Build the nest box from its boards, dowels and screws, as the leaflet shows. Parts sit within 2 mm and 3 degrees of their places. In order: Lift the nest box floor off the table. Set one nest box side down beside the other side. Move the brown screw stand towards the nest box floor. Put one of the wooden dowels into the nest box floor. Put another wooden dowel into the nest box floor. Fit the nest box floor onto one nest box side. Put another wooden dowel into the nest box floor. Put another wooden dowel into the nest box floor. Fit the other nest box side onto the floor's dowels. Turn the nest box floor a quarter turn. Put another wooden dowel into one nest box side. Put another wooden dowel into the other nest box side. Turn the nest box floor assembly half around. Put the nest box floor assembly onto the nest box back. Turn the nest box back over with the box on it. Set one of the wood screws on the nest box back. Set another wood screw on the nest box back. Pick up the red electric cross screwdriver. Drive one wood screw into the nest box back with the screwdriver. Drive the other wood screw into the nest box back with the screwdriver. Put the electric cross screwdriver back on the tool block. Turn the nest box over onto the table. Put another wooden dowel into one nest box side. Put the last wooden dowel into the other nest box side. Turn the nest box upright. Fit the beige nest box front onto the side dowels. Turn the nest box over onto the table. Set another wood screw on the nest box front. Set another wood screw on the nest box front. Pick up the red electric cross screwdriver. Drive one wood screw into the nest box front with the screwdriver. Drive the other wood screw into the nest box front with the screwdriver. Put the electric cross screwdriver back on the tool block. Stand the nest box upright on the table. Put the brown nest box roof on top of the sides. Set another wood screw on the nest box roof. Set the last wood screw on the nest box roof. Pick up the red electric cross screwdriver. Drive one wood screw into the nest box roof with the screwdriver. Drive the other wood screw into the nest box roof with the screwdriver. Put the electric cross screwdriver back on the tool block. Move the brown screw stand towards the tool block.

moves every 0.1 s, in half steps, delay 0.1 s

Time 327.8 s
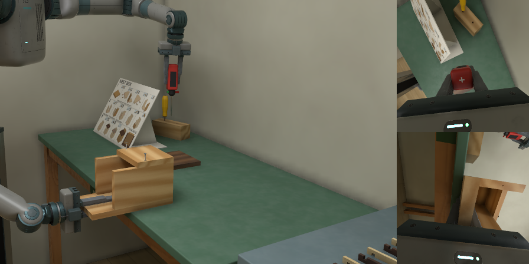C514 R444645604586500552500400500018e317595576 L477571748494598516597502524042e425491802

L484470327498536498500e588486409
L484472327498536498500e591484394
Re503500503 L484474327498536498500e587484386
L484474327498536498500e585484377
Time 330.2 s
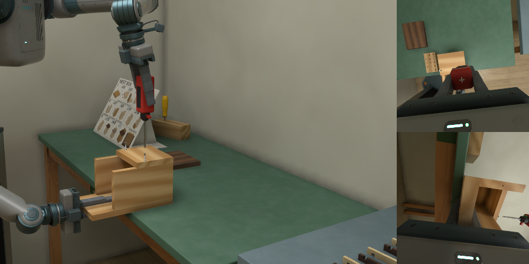C514 R444645604585500552500400500018e317595576 L467565598520597513554500416042e454486674

hold
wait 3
L497496505
L498496509
hold
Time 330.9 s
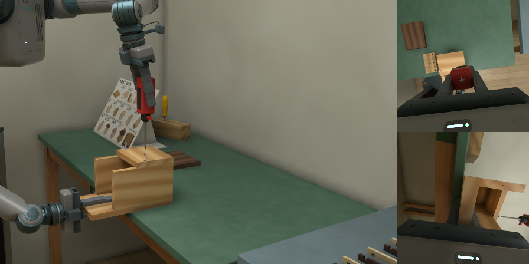C514 R444645604585500552500400500018e317595576 L467565598520597513554500416042e454487674

L497496507
hold
hold
L496504499
L495514497498502498500
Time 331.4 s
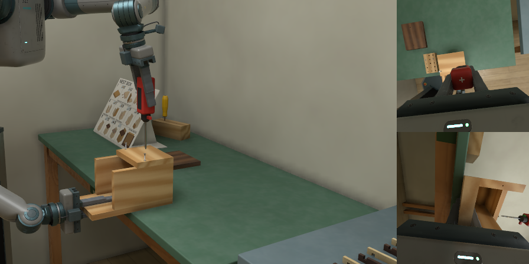C514 R444645604585500552500400500018e317595576 L467565599520597513554500416042e454487674

L495518497
L496516499
L497514503500500500500
L497514503
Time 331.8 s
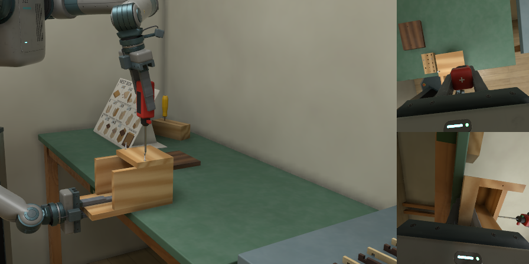C514 R444645604585500552500400500018e317595576 L467568598521597512553499416042e454488674

L495518503
L497524503
L497524503
hold
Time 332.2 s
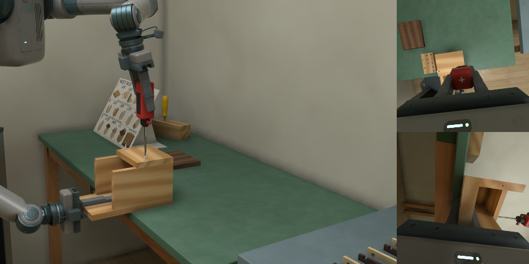C514 R443645604586500552500400500018e318595576 L467569598521597512554499416042e454489674

hold
hold
hold
R502492502500498498500
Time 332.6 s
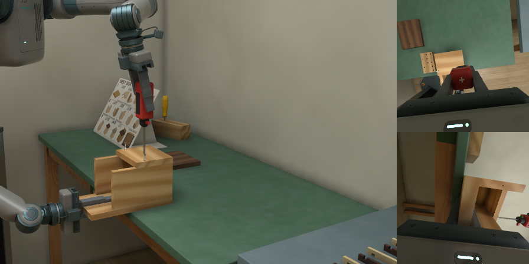C514 R443645604586500552500400500018e317595576 L466569597520597511554499416042e454490674

hold
hold
hold
hold
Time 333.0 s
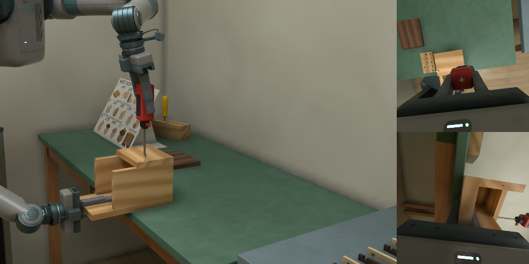C514 R444645604585501552500400500018e318595575 L467572598520597512554500416042e454491674

hold
hold
hold
hold
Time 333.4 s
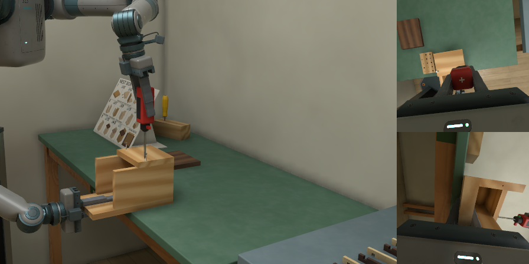C514 R444645604585501553501400500018e317595575 L467572598520597512554500416042e454491674

hold
L499504504
L498510502
L497516505
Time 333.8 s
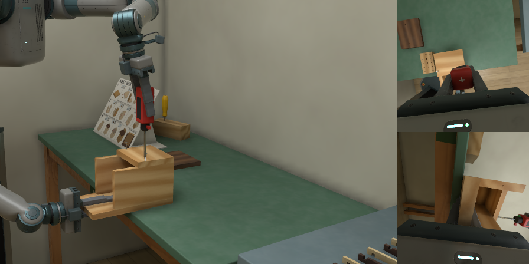C514 R444645604585501553501400500018e317595575 L467573598520597512554500416042e454492674

L497518505
L497512505
L499512504
hold
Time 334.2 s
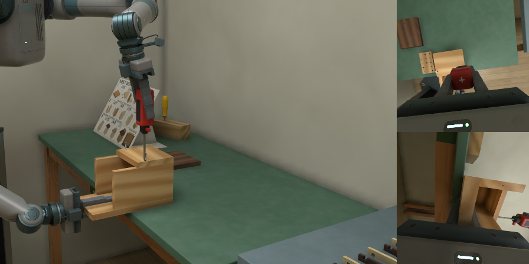C514 R444645604585500552500400500018e318595575 L467574598520597512554499416042e454493674

hold
L499514504
hold
hold
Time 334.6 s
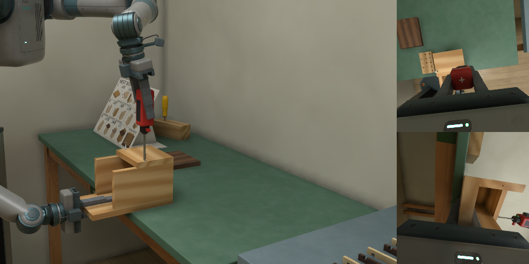C514 R444645604585500553500400500018e318595575 L467574598520597512554499416042e454493673

L499516504
hold
L497518505
hold
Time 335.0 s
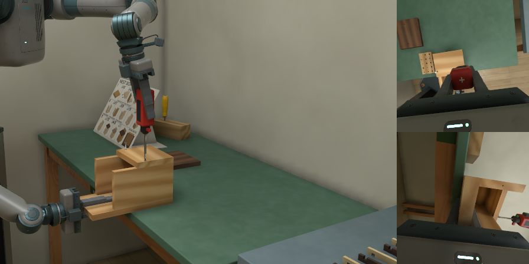C514 R444645604585500552500400500018e318595575 L467574598520597512554499416042e454493673

hold
L497520507
hold
L499522506
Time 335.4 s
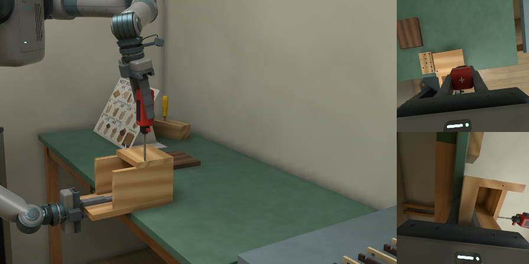C514 R444645604585500552500400500018e318595576 L467574598520597512554499416042e454493673

hold
L497524505
hold
hold
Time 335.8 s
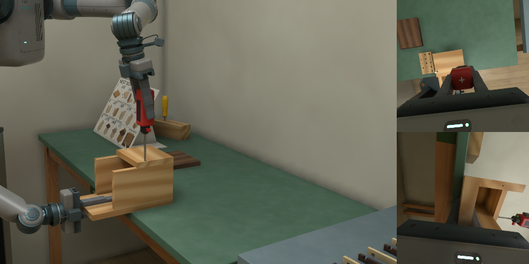C514 R444645604585500552500400500018e318595575 L467574598520597512554499416042e454493673

L497526505
hold
L499528506
hold
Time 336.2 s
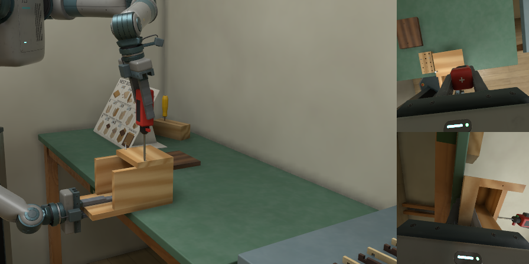C514 R444645604585500552500400500018e318595575 L467574598520597512554499416042e454493673

hold
hold
hold
hold
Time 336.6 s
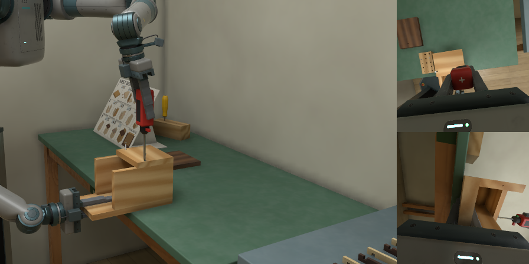C514 R443645604585500552500400500018e318595575 L467574598520597512554499416042e454493673

hold
hold
hold
hold
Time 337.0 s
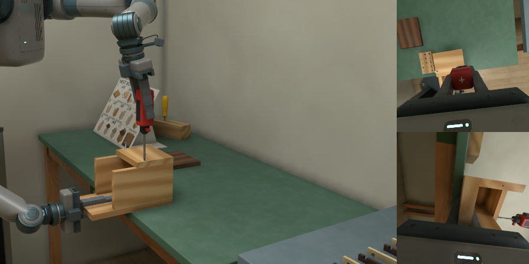C514 R443645604585500552500400500018e318595575 L467574598520597512554500416042e454493673

R500494500 L499526506
hold
hold
L499526506
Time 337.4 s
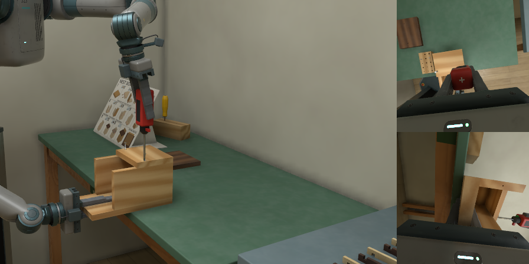C514 R443645604585500553500400500018e318595575 L467574598520597512554500416042e454494673

hold
L499528504
hold
hold
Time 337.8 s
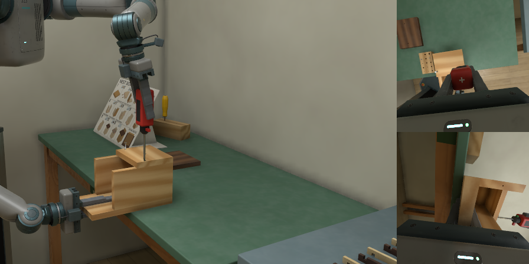C514 R443645604585500553500400500018e318595575 L467574598520597512554499416042e454494673

L499528506
hold
hold
hold
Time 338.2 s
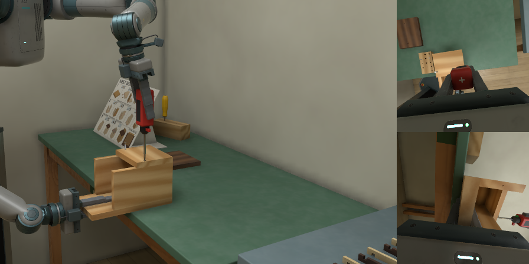C514 R443645604585500552500400500018e318595575 L467574598521597512554499416042e454493673

hold
hold
hold
hold
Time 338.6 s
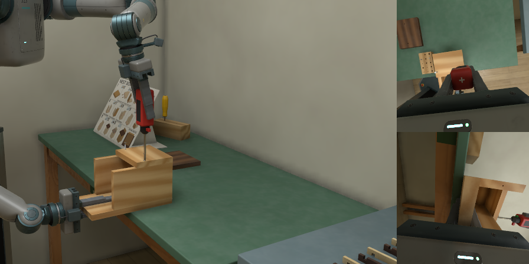C514 R443645604585500553500400500018e318595576 L467574598521597512554499416042e454493673

hold
hold
hold
hold
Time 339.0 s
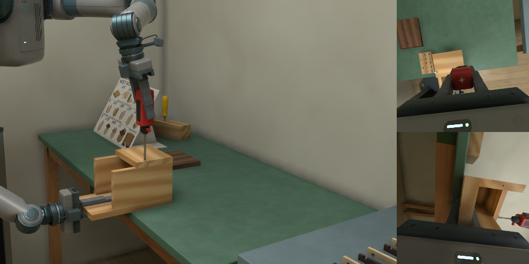C514 R443645604585500553500400500018e318595575 L467574598521597512554499416042e454493673

L497526505
hold
hold
hold
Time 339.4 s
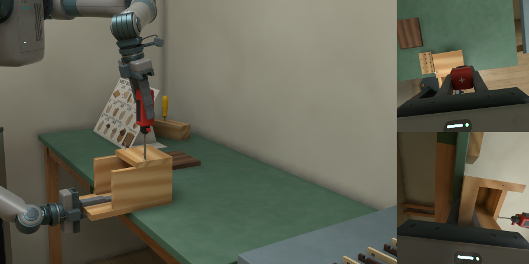C514 R443645604585500553500400500018e318595575 L467574598521597512554499416042e454493673

L497528505
hold
L497530505
hold
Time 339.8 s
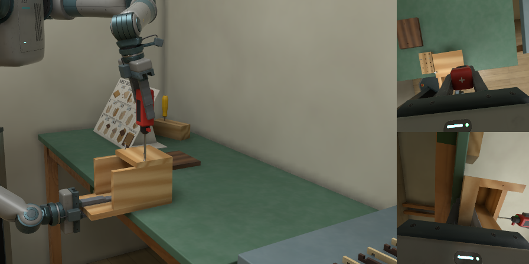C514 R443645604585500552500400500018e318595576 L467574598521597512554499416042e454493673

hold
hold
hold
R504494499502500498500
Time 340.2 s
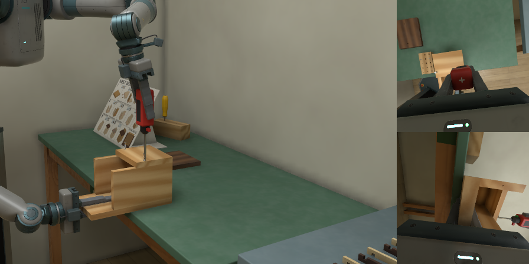C514 R443645604585500552500400500018e318595576 L467574598521597512554499416042e454494673

hold
hold
hold
hold
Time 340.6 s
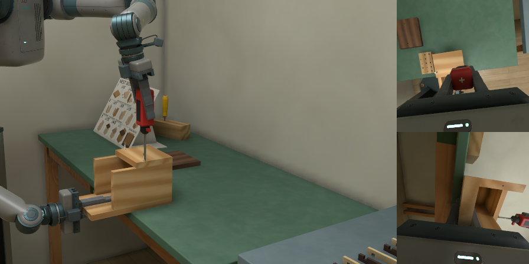C514 R443645604585500552500400500018e318595576 L467574598521597512554499416042e454494673

hold
L497502507e500496498
L497476507e500480502
L499450504e500468500
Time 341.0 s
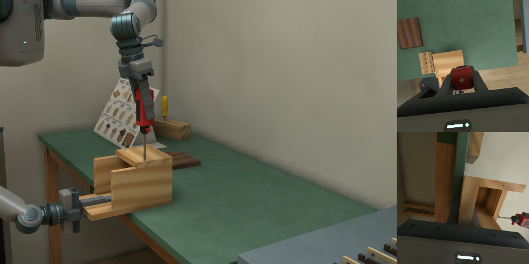C514 R443645604585500553500400500018e318595575 L467574598521597512554499416042e454493673

L495430505e499454504
L493436506e498462498
hold
hold
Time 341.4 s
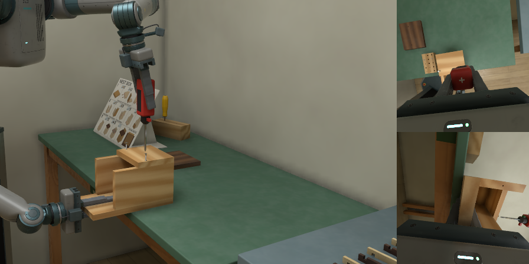C514 R444645604585501553500400500018e318595575 L467566598520597513554500416042e454488674

hold
hold
R498494502
hold
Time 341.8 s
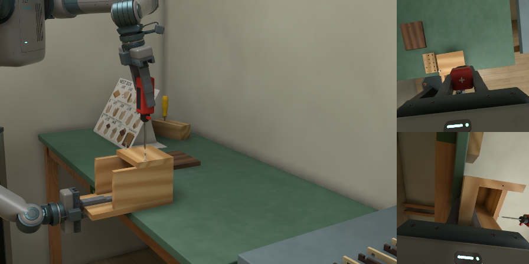C514 R444645603585500552500400500018e317595575 L467566598520597513554500416042e454487674

hold
L498506502
L501514504
L501520504
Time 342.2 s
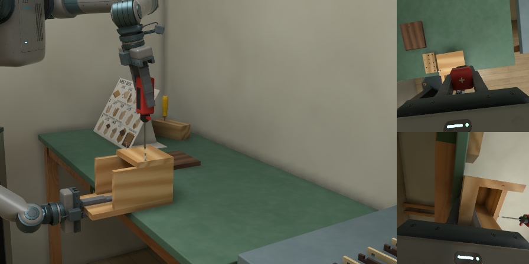C514 R444645604585501552501400500018e317595575 L467567598520597513554500416042e454487674

L500518502
L498516502
L497516503
L497518503
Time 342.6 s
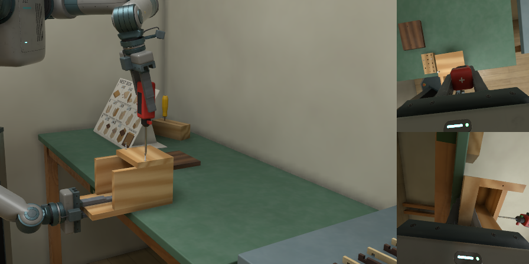C514 R444645604585500552500400500018e318595576 L468569598520597513554500416042e454489674

L497524503
L497526505
hold
hold
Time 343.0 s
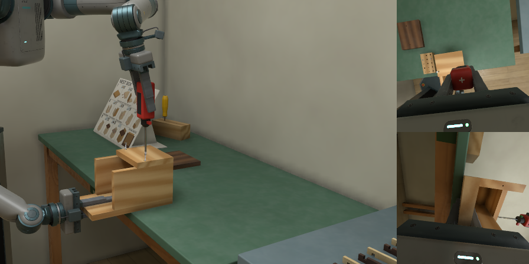C514 R444645604585500552500400500018e318595576 L467569598521597512554499416042e454490674

hold
hold
hold
hold
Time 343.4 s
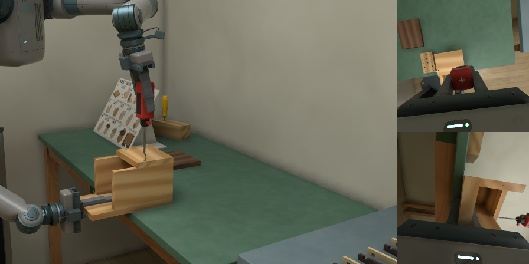C514 R444645604585501552501400500018e318595575 L467572598520597512554500416042e454491674

hold
hold
hold
hold
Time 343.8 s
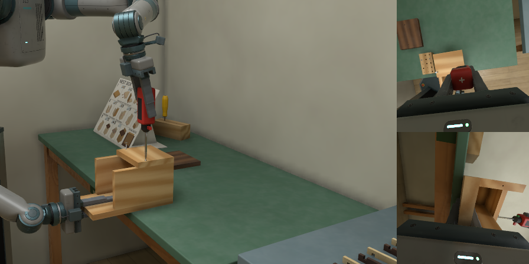C514 R444645604585501552500400500018e317595575 L467573598520597512554499416042e454492674

hold
hold
hold
L497496503
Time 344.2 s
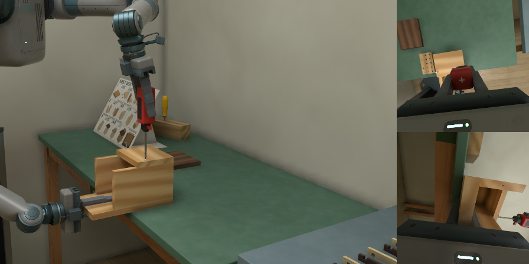C514 R444645604585501552500400500018e317595575 L468573598520597512554499416042e454492674

L497502503
L497510505
L497516505
L497516505
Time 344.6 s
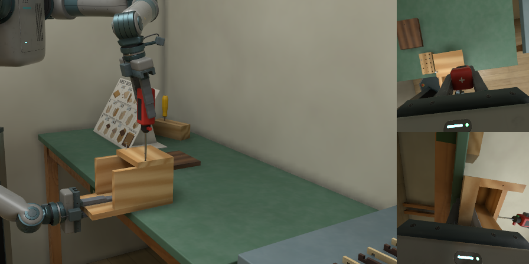C514 R444645604585501552500400500018e317595575 L467574598520597512554499416042e454493674

L497512505
L497512505
hold
L499514504
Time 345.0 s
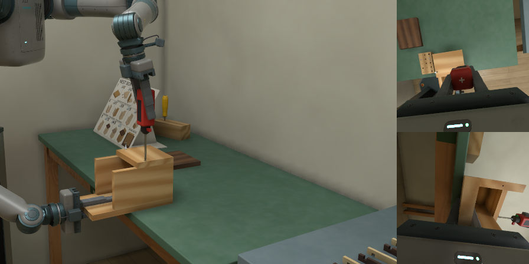C514 R444645604585500552500400500018e318595576 L467575598520597512554499416042e454493674

hold
hold
L497516505
hold
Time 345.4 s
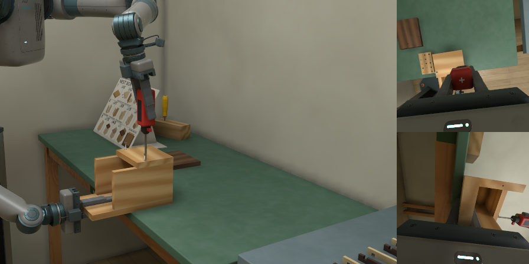C514 R444645604585500552500400500018e318595576 L468575598521597512554499416042e454493673

L495518505
hold
L497520505
hold
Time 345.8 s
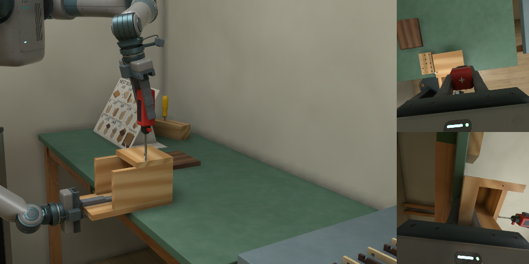C514 R443645604585500552500400500018e318595576 L467575598521597512554499416042e454493673

hold
L497522505
hold
L497524505
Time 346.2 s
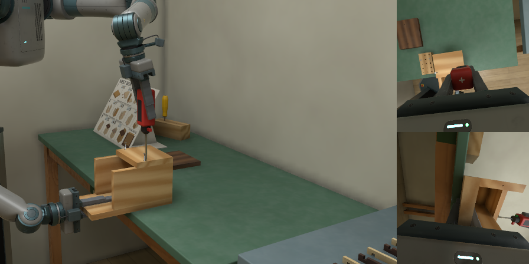C514 R443645604585500552500400500018e318595576 L468575598521597512554499416042e454493673

L497524505
hold
L497526503
hold
